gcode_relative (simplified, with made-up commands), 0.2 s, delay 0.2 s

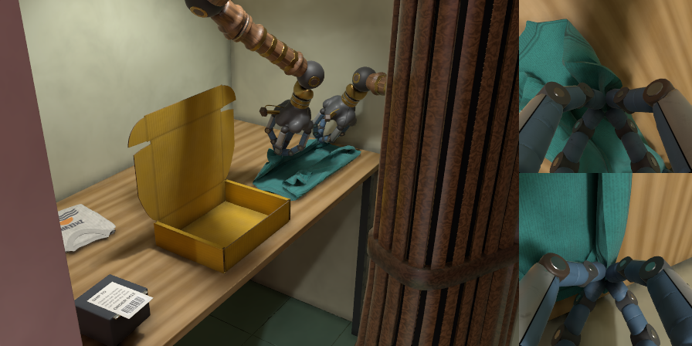R 734 -212 46, 47 26 -84, 86 -34 38, 5, tips 0 -13 175, 11 2 174, 2 12 174, -12 -1 174. L 611 25 92, 32 17 -93, 72 60 35, 7, tips 0 14 174, 12 -1 173, 1 -13 173, -12 0 174. Base. Camera -875 864 829, 80 -41 -43, -46 -89 -1

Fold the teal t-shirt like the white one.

T1 G91 G1 X-3.9 Y-1.5 Z-0.8 A1.4 B-1.9 C0.0 S0.0
T2 G91 G1 X-8.0 Y-4.4 Z-8.5 A0.9 B-1.3 C0.0 S0.0
